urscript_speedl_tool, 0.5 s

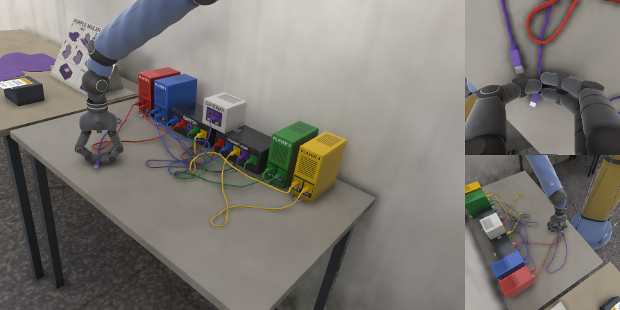R -357 666 1054, 0 100 -1, 95 1 31, 0, tips 0 -13 159, 15 6 160, -15 9 160. Base. Camera 673, 5 50 87, 99 -11 0

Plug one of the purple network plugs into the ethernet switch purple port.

speedl(in_tool([-0.003, -0.002, 0.006, 0.00, 0.00, 0.01]), a=5)
rq_move(255)
set_thumb([0.000, 0.003, -0.002])
set_index([0.000, 0.000, 0.000])
set_middle([0.000, -0.002, -0.001])
set_base([0.000, 0.000, 0.000])
